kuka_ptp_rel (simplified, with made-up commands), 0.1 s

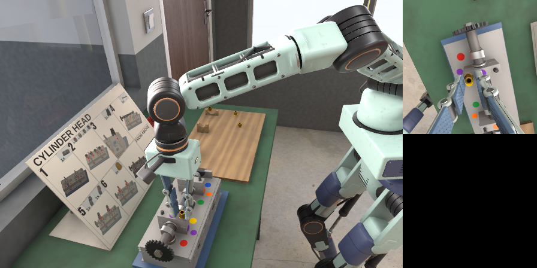R joints -47 58 -44 61 38 75 116, 603 275 145, 0 0 -100, 95 -33 0, 22. Torso joints 396. Base. Camera 532 778 688, 2 -83 -56, -100 1 -6

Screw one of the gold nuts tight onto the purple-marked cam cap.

PTP_REL {A1 0.98, A2 -0.61, A3 2.38, A4 -0.10, A5 -2.14, A6 -0.58, A7 -10.98}
GRIP(22.7)
